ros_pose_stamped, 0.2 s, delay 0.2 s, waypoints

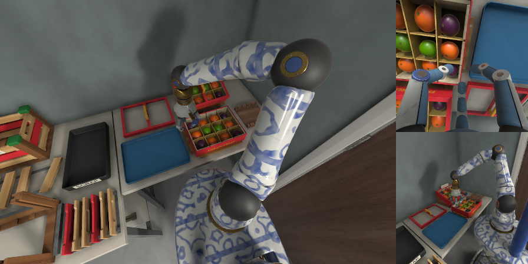R 432 64 107, 0 0 -100, 30 96 0, 39, tips 0 -27 147, 24 14 147, -24 14 147. Base. Head -16 56. Camera 8 131 672, 54 -15 -83, -27 -96 0
pose: {position: {x: 0.4323, y: 0.0642, z: 0.1066}, orientation: {x: 0.150, y: 0.989, z: 0.000, w: 0.001}}
gripper: {position: 0.0391}
thumb: {thumb_x: 0.0000, thumb_y: -0.0275, thumb_z: 0.1468}
index: {index_x: 0.0240, index_y: 0.0139, index_z: 0.1466}
middle: {middle_x: -0.0238, middle_y: 0.0136, middle_z: 0.1465}
base: {forward: 0.0000, left: 0.0000, turn_left: 0.000}
head: {pan: -0.278, tilt: 0.978}

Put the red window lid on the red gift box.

pose: {position: {x: 0.4865, y: 0.1434, z: 0.1080}, orientation: {x: 0.079, y: 0.997, z: 0.005, w: 0.003}}
thumb: {thumb_x: 0.0000, thumb_y: -0.0279, thumb_z: 0.1464}
index: {index_x: 0.0238, index_y: 0.0140, index_z: 0.1464}
middle: {middle_x: -0.0246, middle_y: 0.0144, middle_z: 0.1460}
head: {pan: -0.282, tilt: 0.976}
